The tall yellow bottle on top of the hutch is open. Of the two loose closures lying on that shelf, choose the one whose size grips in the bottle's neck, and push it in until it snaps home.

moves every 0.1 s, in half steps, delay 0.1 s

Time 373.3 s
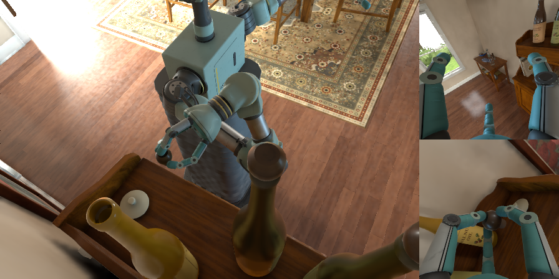C558 R457637330424516437512599510028t500485644i523509646m476510646e520692348 L592622442550510414416479449142t500582647i571459647m429459647e587662539

R495372466500470500500e501362504
R496374460502468500500e496370509
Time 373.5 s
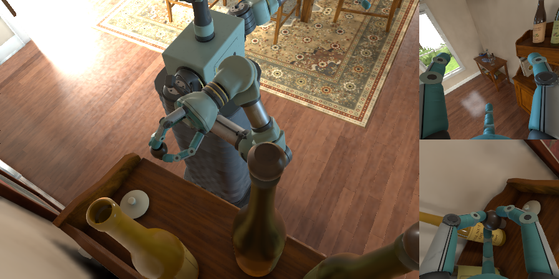C558 R457629328428516433511599511028t500485644i523509646m476510646e520685348 L592622442550510414416479449142t500582647i571459647m429459647e587662539

R499378453502466500500
R500380447500466500500
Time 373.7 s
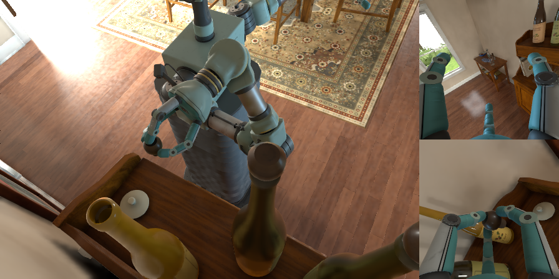C558 R457618324435517426510599513028t500485644i523509646m476510646e520673349 L592622442550510414416479449142t500582647i571459647m429459647e587662539

R498382441500464500500
R498384437500464498500
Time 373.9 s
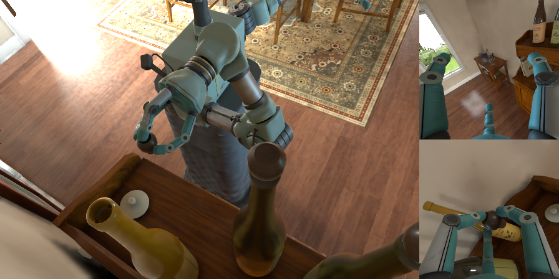C558 R458605318445517418509598515028t500485644i523509646m476510646e517657351 L592622442550510414416479449142t500582647i571459647m429459647e587662539

R497384435502462498500i485498494
R497384435502462498500e438396506
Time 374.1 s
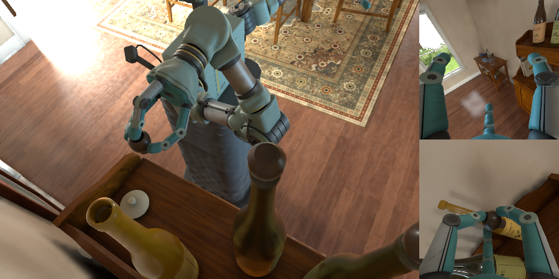C558 R459595312454518413508598517028t500485644i523509646m476510646e512646352 L592622442550510414416479449142t500582647i571459647m429459647e587662539

R497386435502462500500e427400504
R497386435500462500500m515497495
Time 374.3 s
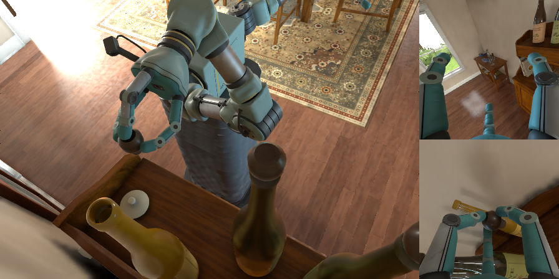C558 R459587308462519410507598518028t500485644i523509646m476510646e510641353 L592622442550510414416479449142t500582647i571459647m429459647e587662539

R499386435500462498500
R498386431500464498500
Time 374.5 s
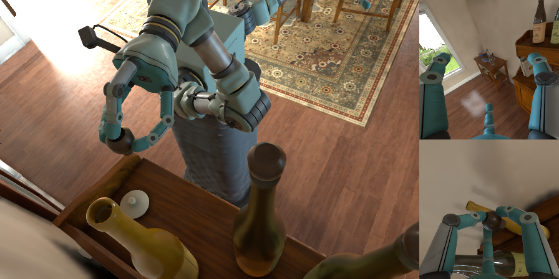C558 R459575301475520405505598520028t500485644i523509646m476510646e498628354 L592622442550510414416479449142t500582647i571459647m429459647e587662539

R500394427500466498500
R501416416500472498500
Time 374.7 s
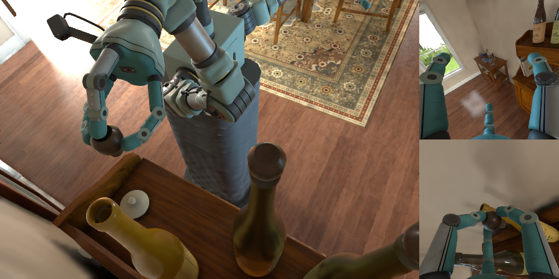C558 R460566294485521403503598521028t500485644i523509646m476510646e489619356 L592622442550510414416479449142t500582647i571459647m429459647e587662539

R504442407500478498500
R506472407
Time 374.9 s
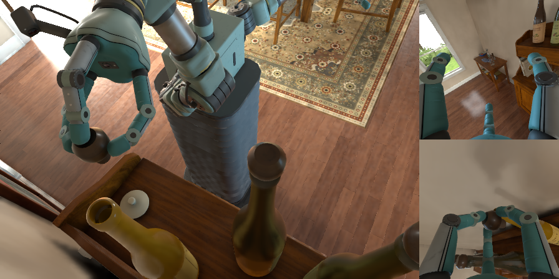C558 R461560287492522403502598522028t500485644i523509646m476510646e479614357 L592622442550510414416479449142t500582647i571459647m429459647e587662539

R506492417
R504508440i485498495
